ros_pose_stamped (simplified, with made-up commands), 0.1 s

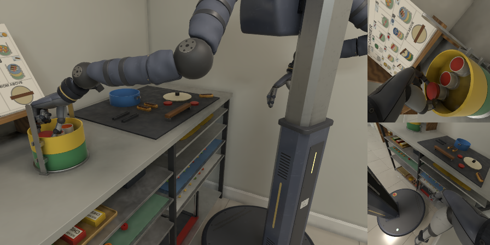R 118 -201 879, -38 7 -92, 63 74 -21, 96, tips 15 -12 123, 21 106 124, 4 106 125, -13 107 122, -28 104 102. L 240 754 921, -11 35 -93, -77 -62 -14, 26, tips 15 -19 124, 15 -75 125, 7 -45 63, -10 -42 56, -22 -42 51. Base. Camera -576 800 1253, 77 -51 -39, -55 -84 0
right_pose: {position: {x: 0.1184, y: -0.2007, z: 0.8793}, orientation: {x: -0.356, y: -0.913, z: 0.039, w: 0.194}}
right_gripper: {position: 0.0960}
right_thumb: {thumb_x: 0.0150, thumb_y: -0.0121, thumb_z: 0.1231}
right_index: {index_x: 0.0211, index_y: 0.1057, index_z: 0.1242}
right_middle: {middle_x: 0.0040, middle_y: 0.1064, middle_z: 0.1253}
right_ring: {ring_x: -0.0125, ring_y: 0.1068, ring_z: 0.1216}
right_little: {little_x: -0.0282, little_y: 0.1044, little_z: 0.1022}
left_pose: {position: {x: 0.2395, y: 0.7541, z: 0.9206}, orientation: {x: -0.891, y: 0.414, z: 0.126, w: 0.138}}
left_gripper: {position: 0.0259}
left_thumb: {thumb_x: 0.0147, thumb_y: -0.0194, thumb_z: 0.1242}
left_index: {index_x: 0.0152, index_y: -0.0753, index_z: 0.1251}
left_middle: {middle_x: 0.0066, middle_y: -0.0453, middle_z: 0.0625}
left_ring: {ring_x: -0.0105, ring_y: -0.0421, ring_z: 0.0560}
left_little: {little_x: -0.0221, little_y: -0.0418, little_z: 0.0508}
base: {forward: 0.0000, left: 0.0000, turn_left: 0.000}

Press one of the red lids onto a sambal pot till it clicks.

right_thumb: {thumb_x: 0.0149, thumb_y: -0.0120, thumb_z: 0.1231}
right_index: {index_x: 0.0211, index_y: 0.1056, index_z: 0.1243}
right_middle: {middle_x: 0.0039, middle_y: 0.1063, middle_z: 0.1253}
right_ring: {ring_x: -0.0126, ring_y: 0.1067, ring_z: 0.1216}
right_little: {little_x: -0.0282, little_y: 0.1043, little_z: 0.1022}
left_pose: {position: {x: 0.2395, y: 0.7544, z: 0.9158}, orientation: {x: -0.891, y: 0.413, z: 0.126, w: 0.138}}
left_gripper: {position: 0.0108}
left_thumb: {thumb_x: 0.0154, thumb_y: -0.0314, thumb_z: 0.1222}
left_index: {index_x: 0.0164, index_y: -0.0637, index_z: 0.1231}
left_middle: {middle_x: 0.0066, middle_y: -0.0445, middle_z: 0.0631}
left_ring: {ring_x: -0.0107, ring_y: -0.0423, ring_z: 0.0559}
left_little: {little_x: -0.0214, little_y: -0.0409, little_z: 0.0514}
base: {forward: 0.0000, left: 0.0001, turn_left: 0.000}
